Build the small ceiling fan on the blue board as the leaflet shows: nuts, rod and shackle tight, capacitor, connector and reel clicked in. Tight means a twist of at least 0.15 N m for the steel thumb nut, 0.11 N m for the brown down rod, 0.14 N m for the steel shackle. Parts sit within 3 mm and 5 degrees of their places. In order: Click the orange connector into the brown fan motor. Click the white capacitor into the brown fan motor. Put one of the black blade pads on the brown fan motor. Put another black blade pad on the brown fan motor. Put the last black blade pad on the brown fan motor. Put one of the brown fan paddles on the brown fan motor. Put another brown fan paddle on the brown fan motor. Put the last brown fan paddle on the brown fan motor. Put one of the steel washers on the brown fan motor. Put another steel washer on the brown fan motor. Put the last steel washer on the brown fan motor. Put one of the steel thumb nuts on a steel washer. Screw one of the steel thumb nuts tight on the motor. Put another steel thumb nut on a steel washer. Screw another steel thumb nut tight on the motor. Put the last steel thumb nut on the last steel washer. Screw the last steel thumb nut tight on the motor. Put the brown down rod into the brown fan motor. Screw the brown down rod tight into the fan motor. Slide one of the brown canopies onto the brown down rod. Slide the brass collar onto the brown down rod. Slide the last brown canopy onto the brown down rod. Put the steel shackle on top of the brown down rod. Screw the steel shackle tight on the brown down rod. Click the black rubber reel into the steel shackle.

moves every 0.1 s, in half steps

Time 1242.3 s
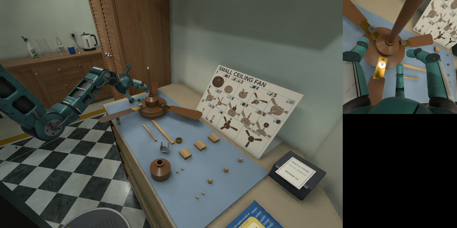C536 R463602438571565528539496408074t500420653i524514652m475514652e402579347

Rt500509502i507504501
Rt500508500i505503500m496502500
Rt500507500
Rt500507500
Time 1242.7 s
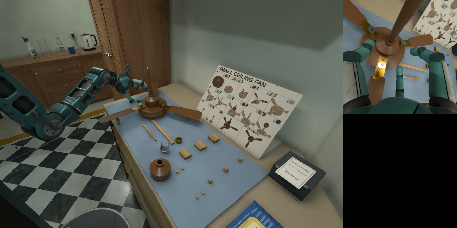C536 R463602438571565528539496408076t500430654i530517652m470517653e402579347

Rt500508500
Rt500508499
Rt500507499
R498500498t500507498
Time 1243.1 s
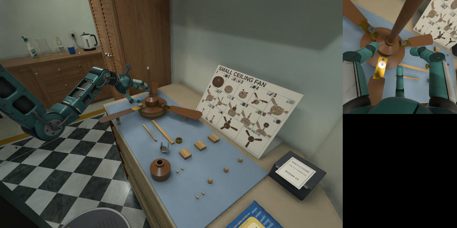C536 R463602438571565528539496408070t500440653i530518652m470517653e402579347

R492502487t500505499
R482504472
R464504447
R451502424
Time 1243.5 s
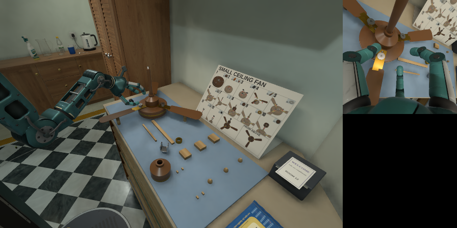C536 R457603430571565528540496408067t500444652i530518652m470517653e399580341

R445500411
R447498415
R462498435
R478498459
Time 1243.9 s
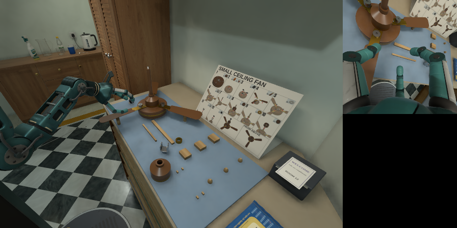C536 R448602415571565528540496408067t500444653i530518652m470517653e392581323

R492498483
R497500496
hold
hold
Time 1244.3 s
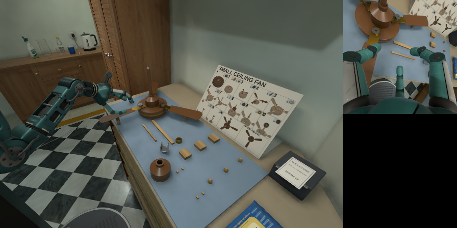C536 R447602412571565528540496408067t500444653i530518652m470517653e391581320

B501500500
B510500500
B525500499
B538500499
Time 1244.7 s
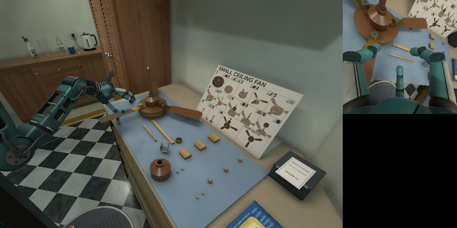C536 R451601415571564528539496408067t500444653i530518652m470517653e395581323

B542500500
B537500500
B523500500
hold
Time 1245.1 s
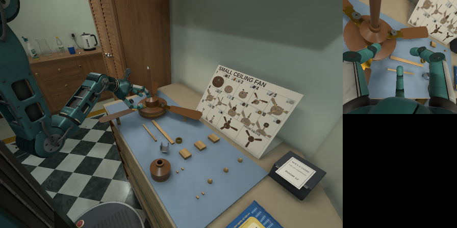C536 R465603424570566527539496408067t500444653i530518652m470517653e407581331

hold
hold
hold
hold
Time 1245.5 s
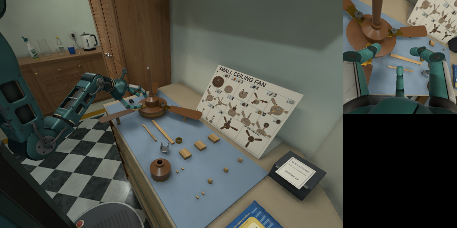C536 R462602422571565528539496408067t500444653i530518652m470517653e407581331

hold
hold
hold
hold
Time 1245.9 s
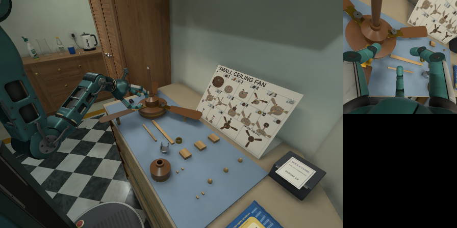C536 R463602423571565528539496408067t500444653i530518652m470517653e407581331

hold
R512508500501506504500
R524518497499512510500
R539530490499520518500
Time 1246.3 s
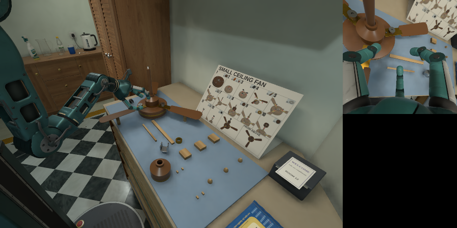C536 R466605422569569523534498406067t500444653i530518652m470517653e407581332

R554540482500530526500
R567548474503540532500
R578554469503548536500
R583552462504552540500
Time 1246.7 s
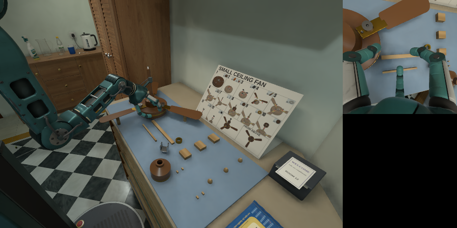C536 R481616416554584505503504400067t500444653i530518652m470517653e411581341

R583548456506554540500
R582542450510554539500
R579536446509554537500
R576528441511556537500
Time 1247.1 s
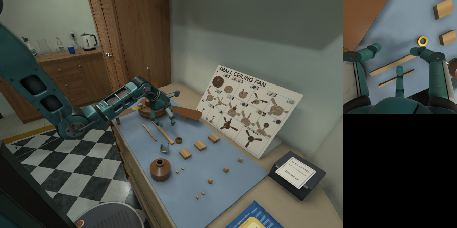C536 R497625405527596495462506408067t500444653i530518652m470517653e422580350

R572524437513556537500
R564518440513550533500
R553512448510542525500
R537506462506530517500
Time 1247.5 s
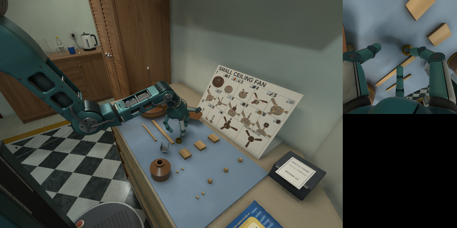C536 R509629393503600498432501427067t500444653i530518652m470517653e435577352

R523502475505520509500
R508500487503510504500
R501500496
hold
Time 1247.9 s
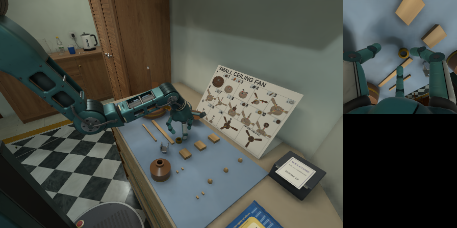C536 R511629390500600500427500432067t500444653i530518652m470517653e438576351

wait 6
R500500502
hold
hold
hold
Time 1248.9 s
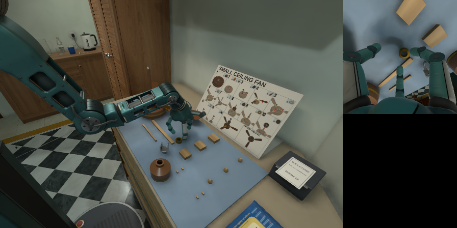C536 R511629391500600500427500431067t500444653i530518652m470517653e438576351

R500510500
R500520500
R500530500
R500532500
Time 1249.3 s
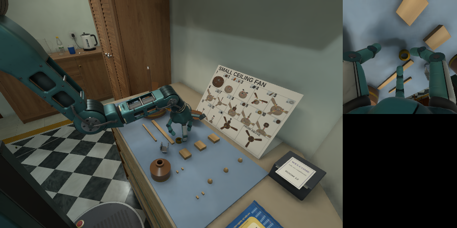C536 R511633391500600500427500431067t500444653i530518652m470517653e438576351

R500526500
R500514500
hold
hold
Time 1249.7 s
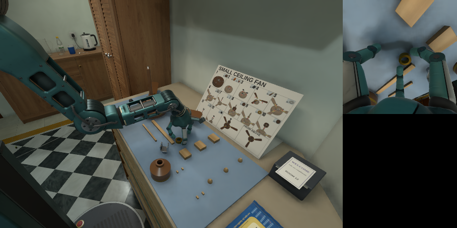C536 R511636390500600500427500431067t500444653i530518652m470517653e438576351

R500500500
hold
Ri492495500m509495500
Ri494496502m506496502
Ri494496502m506496502
Ri493496501m508495500
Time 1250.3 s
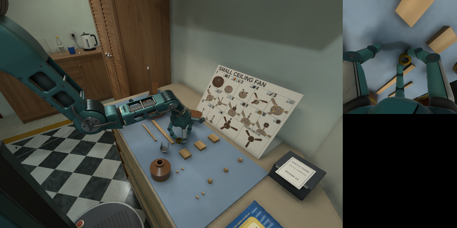C536 R511636391500600500427500431059t500444653i525515653m475514654e438576351

Ri491495499m510494498
Ri491495498m509495498
Ri489494497m511494497
hold
Rm511494496
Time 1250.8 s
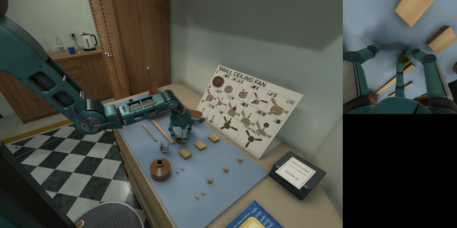C536 R511636390500600500427500431052t500444653i521512655m480512655e438576351

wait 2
R500496500
R500490500
R500478500
R500470500
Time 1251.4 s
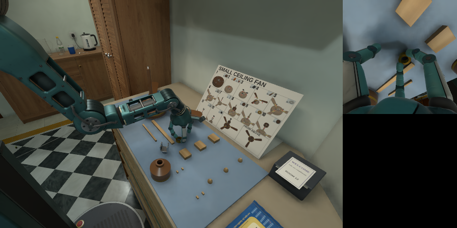C536 R511634390500600500427500431052t500444653i522512655m480511655e438576351

R500470500
R500476500
R500486500
hold
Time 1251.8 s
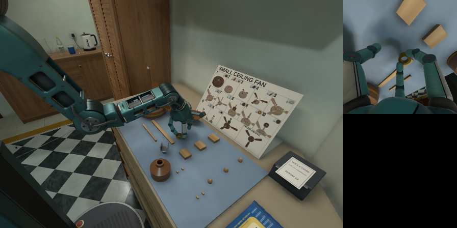C536 R511629390500600500427500431052t500444653i522512655m480511655e438576351

hold
hold
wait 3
R495488511500496502500
R490474526501490504500
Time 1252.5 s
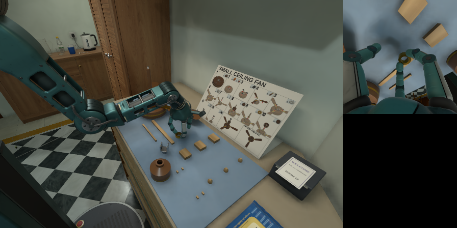C536 R510627392499600500429500430052t500444653i522512655m480511655e438576352

R480452547503482506500
R471434565503476510500
R465418578505468509500
R462408586505460507500
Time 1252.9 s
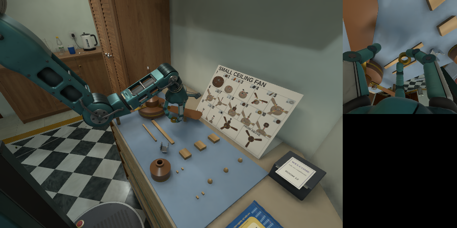C536 R504613406494600502444499417052t500444653i522513655m480511655e442573357

R460404588503456508500
R456404589503452506500
R454404585501450504500
R449404584500448502500
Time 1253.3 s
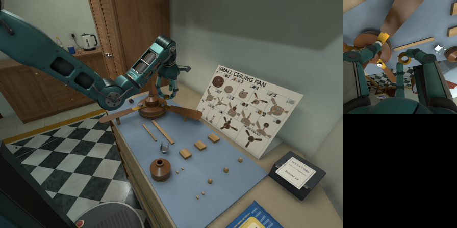C536 R495592425491600500477498403052t500444653i522513655m480511655e449566369

R445406581500446500500
R442408579500444498500
R438410577502442498500
R434416576503442495500
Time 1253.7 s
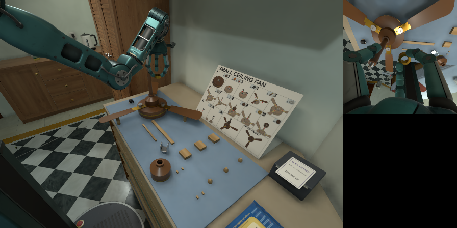C536 R482573442494600497519499402052t500444653i522513655m480511655e453554384

R435432568505446493500
R440450559505454493500
R454472543505466495500
R470488529504480497500
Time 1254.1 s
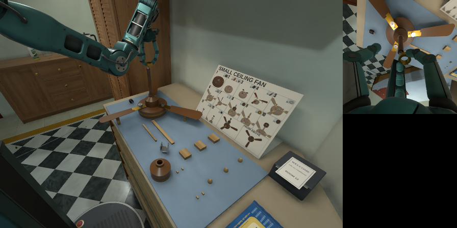C536 R471564453499600500548500412052t500444653i522513655m480511655e450547395

R486496512502490498500
hold
hold
hold
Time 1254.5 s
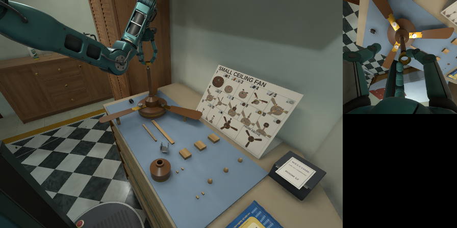C536 R470563454500600500550500414052t500444653i522513655m480511655e449546396

R500500500
hold
hold
R500500500
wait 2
R500506500
R500514500
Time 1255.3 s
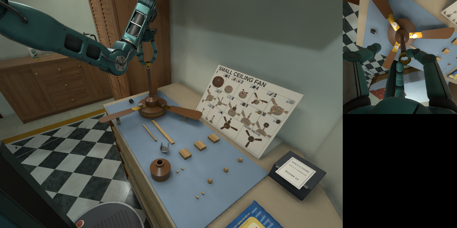C536 R470564454500600500550500413052t500444653i522513655m480511655e449546396

R500520500
R500522500
R500522500
R500518500
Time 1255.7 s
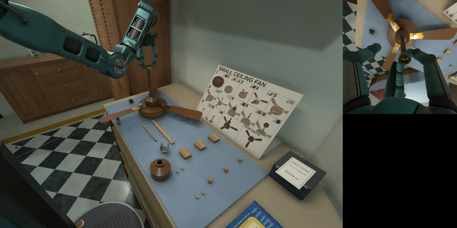C536 R470569454500600500550500413052t500444653i522513655m480511655e448549395

R500510500
R500506500
hold
hold
hold
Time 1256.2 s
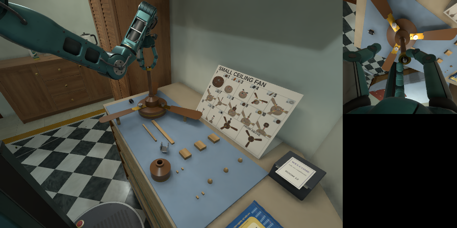C536 R470570454500600500550500413052t500444653i522513655m480511655e448549394

hold
hold
R500504500
R500510500
R500518500496500499500
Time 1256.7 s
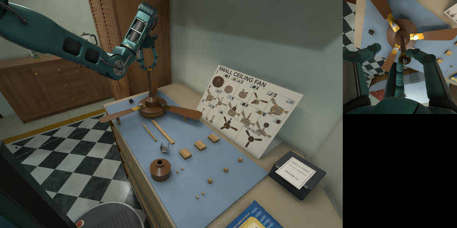C536 R470571454500600500550500413052t500444653i522513655m480511655e447550394

R498526502489500493500
R497530505480500489500
R495532507473500484500
R495532507469500480500
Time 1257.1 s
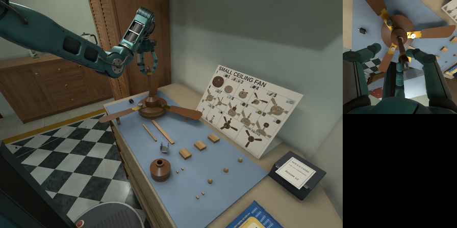C536 R469578455507599487549485414052t500444653i522513655m480511655e444548397

R495532507467500480500
R497534507467500480500
R497536507467500480500
R497540507473500484500
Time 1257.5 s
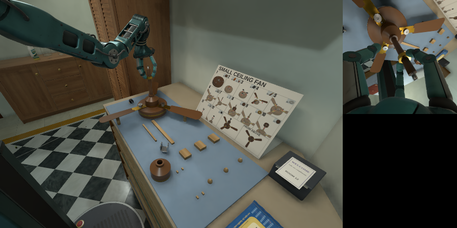C536 R469585455521590462545457422052t500444653i522513655m480511655e439542405

R497544507482500488500
R499548504491500493500
R498550502497498496500
R498552502
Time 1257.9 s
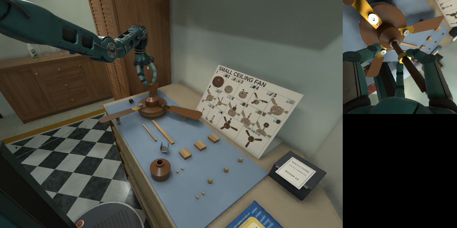C536 R469594455526585454542447426052t500444653i522513655m480511655e437539408

R498550502500500500500
R500546502
R500540502
R498532502
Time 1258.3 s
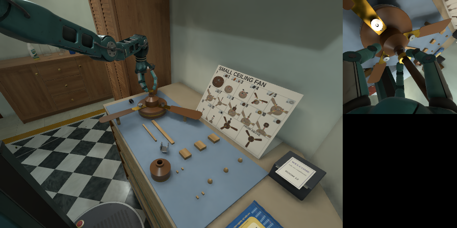C536 R469604455526585453542447427052t500444653i522513655m480511655e437538408

R498524502
R500516502
R500508502
R500504502
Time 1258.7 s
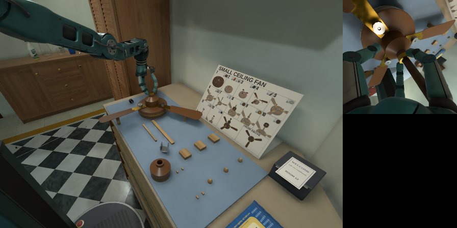C536 R469608455526585454542447427052t500444653i522513655m480511655e438536409

hold
hold
Ri508505500m491505500
Rm492504500
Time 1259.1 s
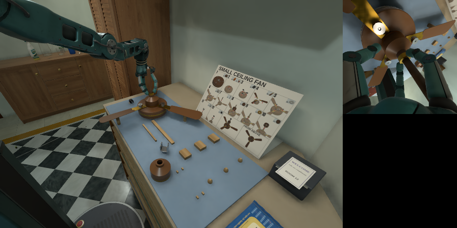C536 R469608455526585454542447426054t500444653i522513655m479512655e438536409

Ri508505500m493504499
Ri506504499m493504499
Ri502501498m496502499
R500500498
